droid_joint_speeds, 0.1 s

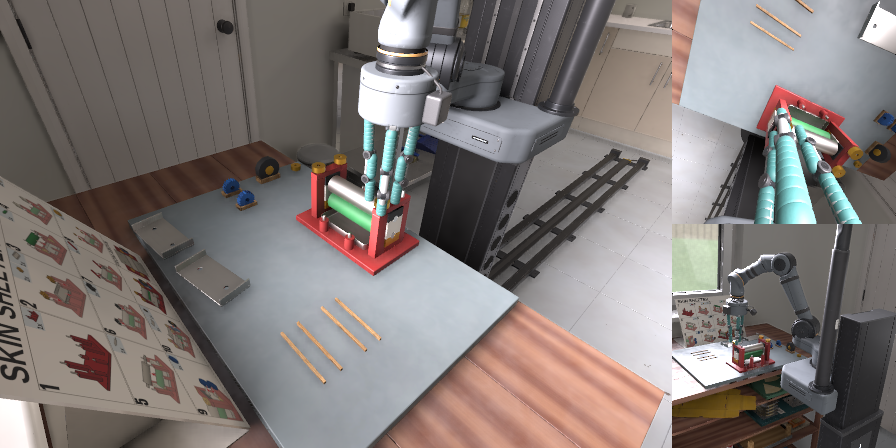R joints 3 -31 20 103 -19 67 -61, 523 150 148, 0 -1 -100, 94 -33 1, 34. Torso joints 744. Base. Camera 914 474 467, -54 -60 -60, -76 65 3

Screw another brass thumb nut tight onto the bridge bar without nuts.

[0.17, -0.25, 0.05, -0.09, -0.03, 0.06, -1.93, 0.74, 0.000, 0.000, 0.000, 0.00]
